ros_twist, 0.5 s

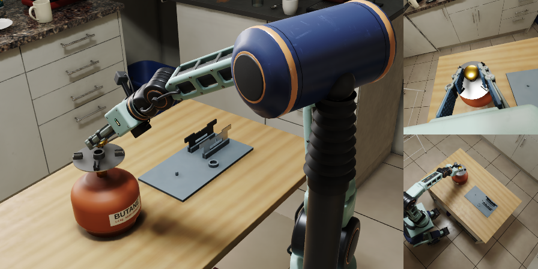R 563 224 258, 71 28 -64, 37 -93 0, 40. Base. Camera -485 600 894, 73 -46 -51, -56 -83 -4

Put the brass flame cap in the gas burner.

twist: {linear: {x: -0.001, y: 0.008, z: -0.013}, angular: {x: 0.00, y: 0.00, z: 0.02}}
gripper: {position: 0.031}
cmd_vel: {linear: {x: 0.000, y: 0.000}, angular: {z: 0.000}}
